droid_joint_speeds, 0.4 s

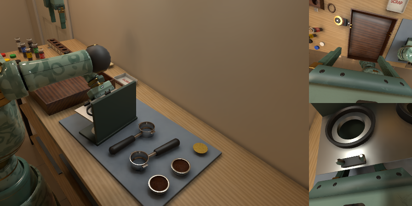R joints 105 10 -124 94 -144 124 120, 490 -181 50, 14 -69 -71, -98 -19 -1, 57. L joints 143 44 -111 98 162 -119 91, 466 235 337, -1 1 -100, 0 -100 -1, 110. Torso joints 282. Base. Camera 45 -960 694, 55 61 -56, 76 -65 4

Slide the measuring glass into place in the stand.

[-0.03, -0.11, 0.02, -0.07, 0.02, 0.04, 0.01, 0.48, 0.00, 0.00, 0.00, 0.00, 0.00, 0.00, 0.00, 0.00, 0.000, 0.000, 0.000, 0.000]
